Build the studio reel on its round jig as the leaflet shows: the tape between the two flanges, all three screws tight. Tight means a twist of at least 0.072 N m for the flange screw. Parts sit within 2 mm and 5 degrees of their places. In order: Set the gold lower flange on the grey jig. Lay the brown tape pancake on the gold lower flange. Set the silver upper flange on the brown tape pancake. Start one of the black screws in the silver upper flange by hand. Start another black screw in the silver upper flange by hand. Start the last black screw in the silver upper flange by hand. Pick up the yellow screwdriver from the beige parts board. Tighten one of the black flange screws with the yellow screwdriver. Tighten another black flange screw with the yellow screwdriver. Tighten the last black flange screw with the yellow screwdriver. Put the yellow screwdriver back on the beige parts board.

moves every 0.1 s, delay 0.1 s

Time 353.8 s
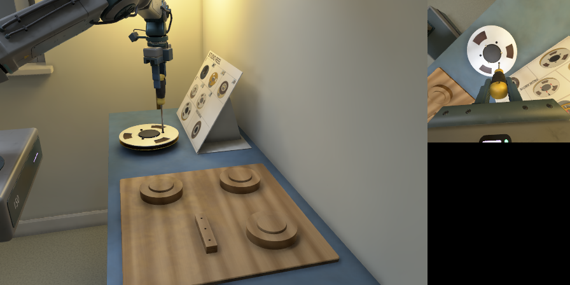C523 R457579549500600500539500592031e446504463

R499504501500557500500
R499504501500558500500
R500504501500558500500e493494504
R500504501500557500500e493495504
R500504502500557500500e492495505
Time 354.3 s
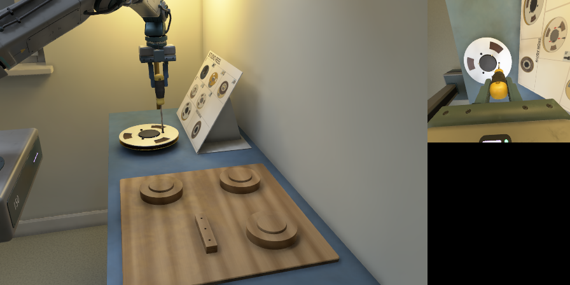C523 R456579549500600500598500519031e442500465

R500504501500558500500e490494505
R500504501501558500500e491493505
R501504501501557500500e490493506
R501504502500557500500e490495506
R501504502500558500500e490495506
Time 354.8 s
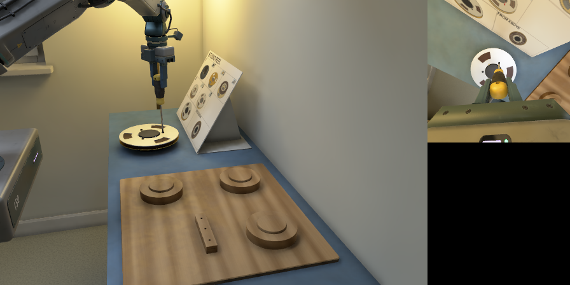C523 R456579549499600500563500422031e437496468

R501504501500558499500e490495505
R501504500501557499500
R501504500501557499500
R502504501500558500500
R502503501500554500500
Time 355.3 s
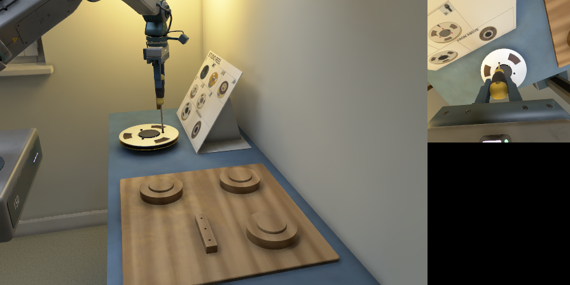C523 R457579549500600500479500402031e432494469

R501502500
R500500500500508499500
R500497500500496499500
R500495500500492499500
R500495500501478499500
